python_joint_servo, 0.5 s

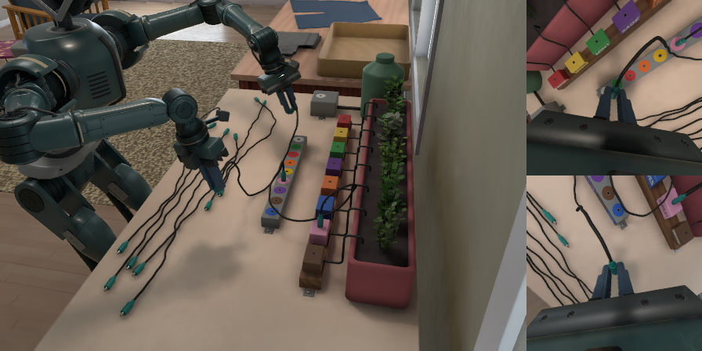R joints 106 59 -102 100 -87 74 -28, 518 -284 164, 26 11 -96, 90 -37 21, 12. L joints 106 23 -107 76 -90 72 3, 613 126 172, 34 3 -94, -72 -64 -28, 12. Torso joints 325. Base. Camera 846 -1152 780, -21 81 -54, 97 23 -3
right.servo_j([1.842, 1.032, -1.789, 1.748, -1.523, 1.287, -0.487])
right.gripper.move(0.012)
left.servo_j([1.846, 0.407, -1.865, 1.322, -1.577, 1.263, 0.050])
left.gripper.move(0.012)
torso.move(0.325)
base.move(0.000, 0.000, 0.000)

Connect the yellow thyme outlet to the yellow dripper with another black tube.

right.servo_j([1.765, 0.867, -1.713, 1.723, -1.559, 1.028, -0.135])
right.gripper.move(0.000)
left.servo_j([1.820, 0.534, -1.815, 1.294, -1.669, 1.039, 0.193])
left.gripper.move(0.000)
torso.move(0.324)
